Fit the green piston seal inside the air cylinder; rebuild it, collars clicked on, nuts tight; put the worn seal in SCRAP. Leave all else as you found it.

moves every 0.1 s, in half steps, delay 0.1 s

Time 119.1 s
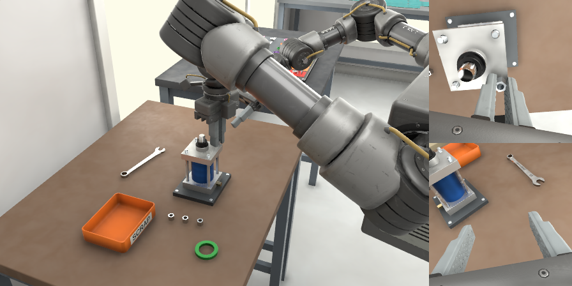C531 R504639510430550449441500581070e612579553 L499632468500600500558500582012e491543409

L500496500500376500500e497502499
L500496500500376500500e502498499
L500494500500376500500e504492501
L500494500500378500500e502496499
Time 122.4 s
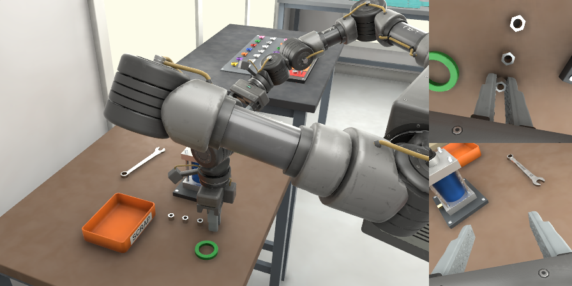C531 R504639510430550449441500581070e612579553 L496662426500600500527500596019e473559381

hold
hold
L500474500
L500448500
L500438500
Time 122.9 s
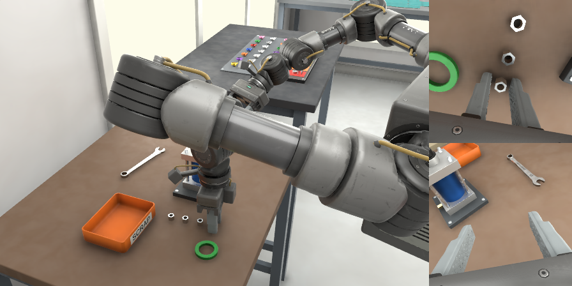C531 R504639510430550449441500581070e612579553 L496661426500600500527500596024e473558380

L502446499
L500468500
L500488500
hold
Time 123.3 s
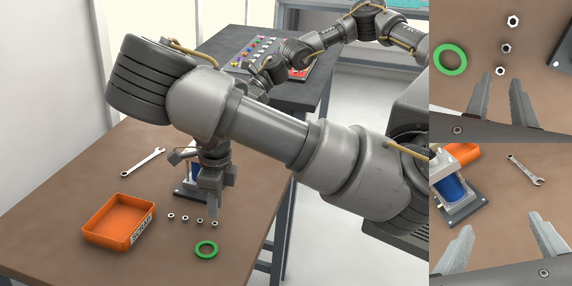C531 R504639510430550449441500581070e612579553 L497650426500600501527499596024e475550377

hold
hold
L498476511500500500540e513476506
L495448523500502500540e521458505
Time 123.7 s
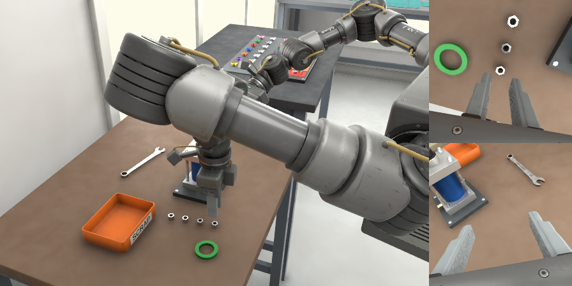C531 R504639510430550449441500581070e612579553 L497650426500600500527500596024e475550377

L493416541500506500540
L492400551500508500540
L488394563500508500540
L487400572500508500540
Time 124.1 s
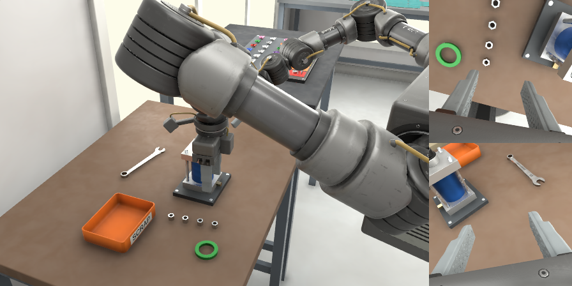C531 R504639510430550449441500581070e612579553 L495635433500600500530500595055e480540378

L485420586500506500528
L484450594498506501500e544474578
L483502597500508500500e531504591
L483548591501508502500
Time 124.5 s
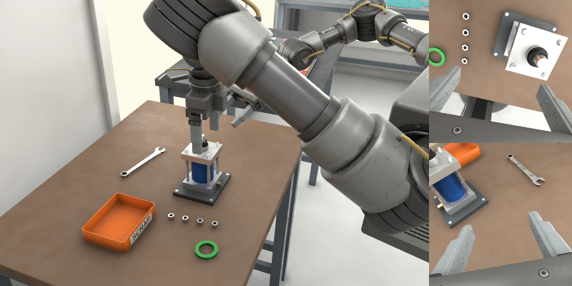C531 R504639510430550449441500581070e612579553 L491618452500600500536500593098e489532389

L486574564
L491576535500504500500
L496566512
L501552502
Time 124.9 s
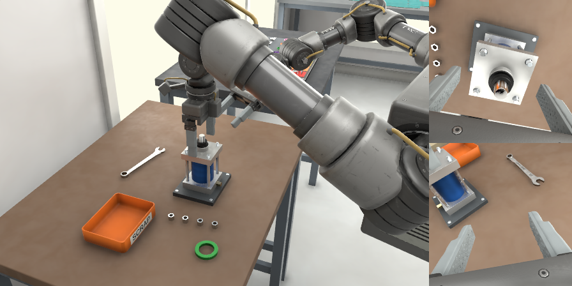C531 R504639511430550449441500581070e612579553 L489632464501600499539500592098e490540404

L500528500
L500510500
L499502498
hold
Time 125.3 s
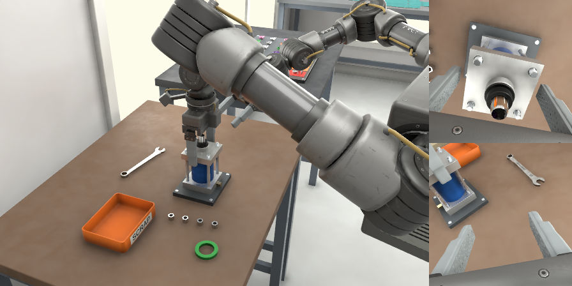C531 R504639510430550449441500581070e612579553 L489637464500600500539500592098e488544406

hold
hold
L500500500500500500465
hold
hold
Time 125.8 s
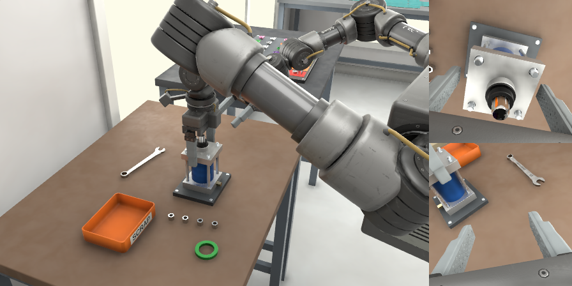C531 R504639510430550449441500581070e612579553 L489637464500600500539500592098e488544406

hold
hold
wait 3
L500472500
L500446500
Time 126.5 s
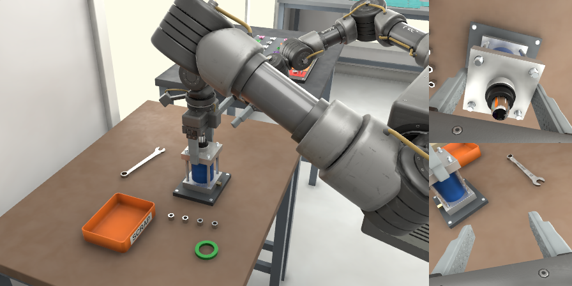C531 R504639510430550449441500581070e612579553 L489637464500600500539500592078e488544406

L503424501
L504418501501498502500
L513422502501486502500e528454490
L531438504500472500500e526462495
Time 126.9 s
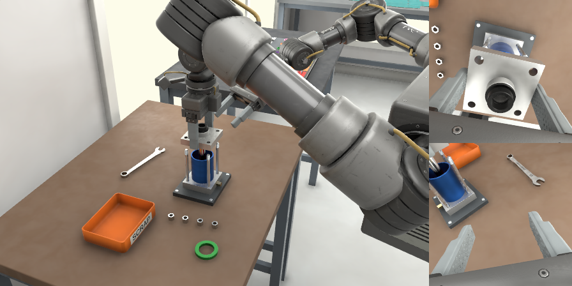C531 R504639510430550449441500581070e612579553 L489625464500600500539500592078e492537404

L562470508500456500500
L589502514500444500500
L598542515500436500500
L594568514499432498500
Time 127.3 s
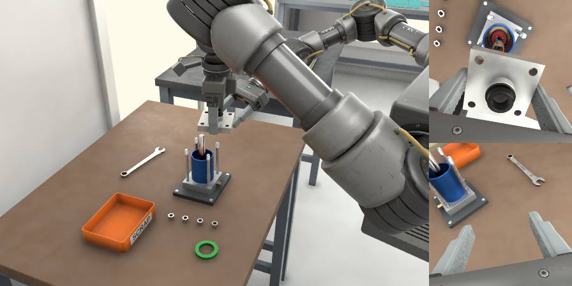C531 R504639510430550449441500581070e612579553 L501618466499600500511500599078e495533405

L582588512499432498500
L573598511500430500500e496568554
L560604509502430499500e497574554
L549606506502432499500e498580549
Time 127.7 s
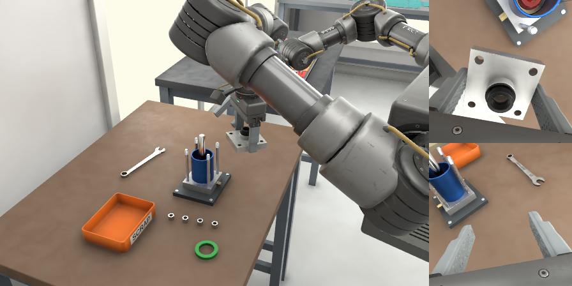C531 R504639510430550449441500581070e612579553 L518635469500600500464500593078e494545416

L535602503500438500500e495580542
L520588502500450500500e496572531
L509566501500470500500e496552518
L504548499e497536510
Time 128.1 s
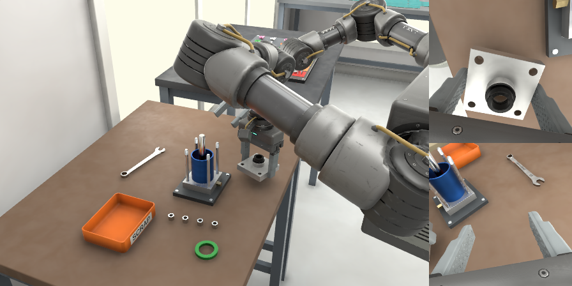C531 R504639511430550449441500581070e612579553 L525655470499600500428500570078e494561424

L499524498500498500500e497518503
Le497504499
L500500500
hold
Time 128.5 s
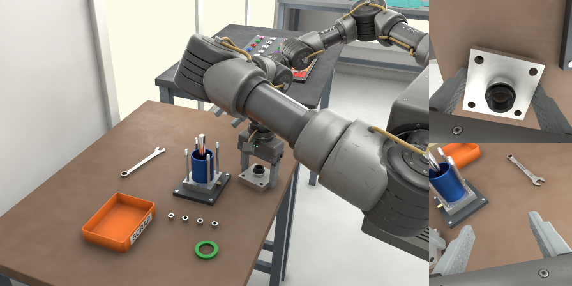C531 R504638510430550449441500581070e612579553 L526662470500600500425500566078e493566426

hold
L500502500500500500514
hold
hold
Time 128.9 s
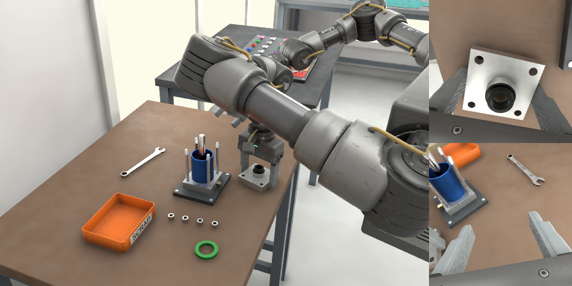C531 R504639510430550449441500581070e612579553 L526662470500600500425500566085e493566426

hold
hold
hold
L500472500
L497442499502498499500
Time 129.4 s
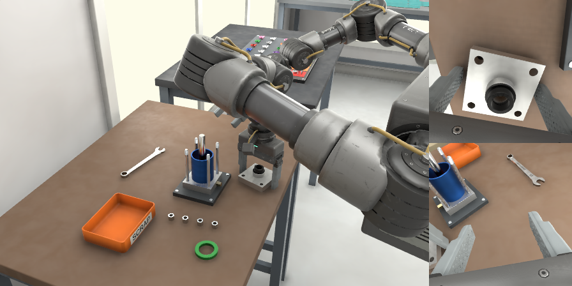C531 R504639510430550449441500581070e612579553 L526662470500600500425500566092e493566426

L489410498502490499500
L475396494500484500500
L455388492498482501500e506404451
L440390491498482501500e508404444
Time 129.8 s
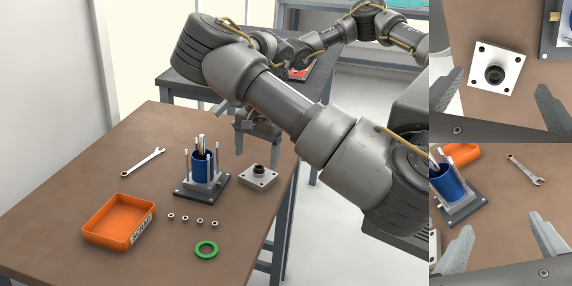C531 R504639510430550449441500581070e612579553 L522643469500600501420499560092e493556421

L422398489500480500500e501424441
L408416485500480500500e499440441
L390442483500480500500e499452449
L388466484500480500500e493476462
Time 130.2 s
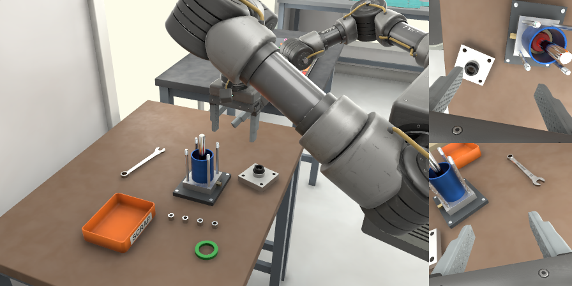C531 R504639510430550449441500581070e612579553 L506624467500600500412500548092e493539409

L411500486500484500500e484504478
L442528491500490500500
L473544495
L491542499
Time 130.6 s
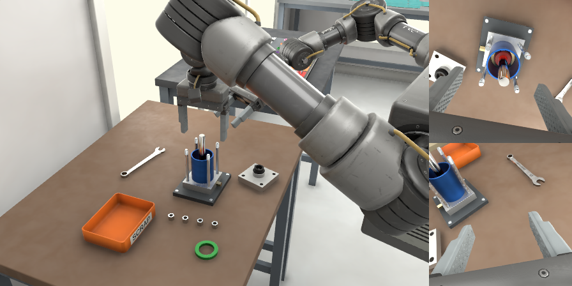C531 R504639510430550449441500581070e612579553 L489625464500600500408500539092e491538403

L500528500
hold
hold
L502500499
hold
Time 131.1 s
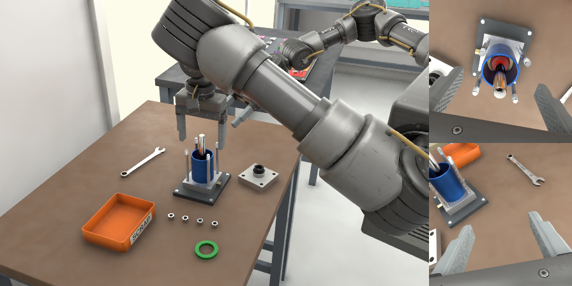C531 R504639510430550449441500581070e612579553 L489630464500600500408500540092e489542404

L500500500500500500460
L500500500500500500460
L500500500500500500460
L502500499500500500460
L500500500500500500460
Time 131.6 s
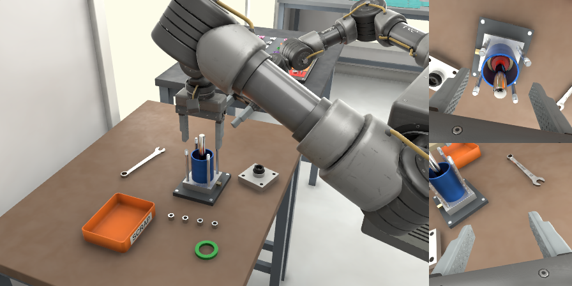C531 R504639510430550449441500581070e612579553 L489630464500600500408500540070e489542404

L500500500500500500460
L500500500500500500460
L502500499500500500473
hold
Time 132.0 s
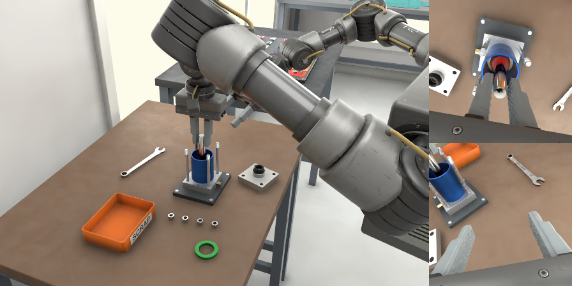C531 R504639510430550449441500581070e612579553 L489630464500600500408500540015e489542404

L500498500
hold
hold
hold
hold
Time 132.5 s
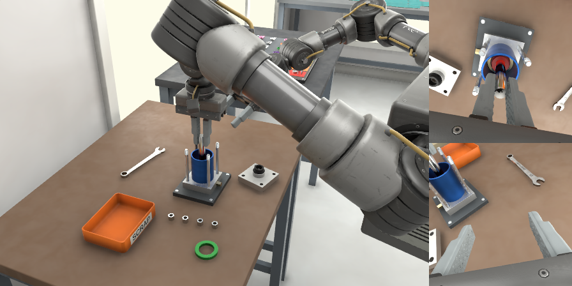C531 R504639510430550449441500581070e612579553 L489630464500600500408500540014e489542404

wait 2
L502466499
L502434499
L502410499
L504404499
